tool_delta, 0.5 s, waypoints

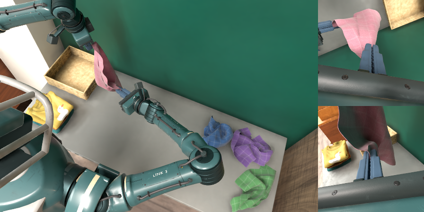R -118 901 564, -67 34 66, 70 -1 72, 2. L -217 713 630, 11 98 18, -49 -11 86, 2. Base. Camera 1911, 4 88 48, 100 -5 0

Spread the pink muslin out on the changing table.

R517533461511473487498 L498512520501499535498 B500500500
